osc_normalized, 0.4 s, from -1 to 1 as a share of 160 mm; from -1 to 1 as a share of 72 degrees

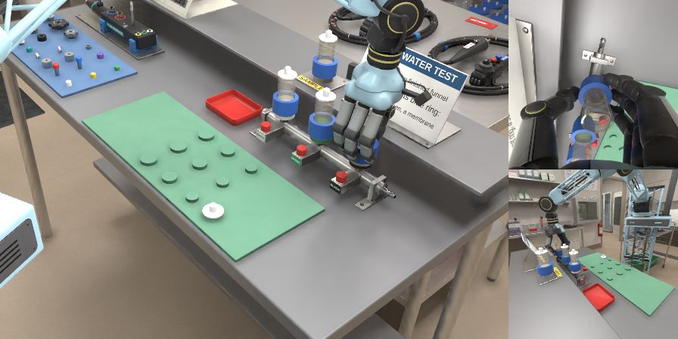R 755 -405 961, -4 3 -100, -97 25 4, 51, tips 0 -35 176, 30 26 177, 0 39 179, -30 26 177. Camera -231 -595 1626, 73 32 -60, 42 -91 4

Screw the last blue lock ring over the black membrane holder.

[-0.002, -0.003, 0.000, 0.000, 0.000, -0.333, 0.52, 0.000, -0.052, 0.016, 0.000, 0.000, 0.000, 0.000, 0.077, 0.022, 0.000, 0.000, 0.000]
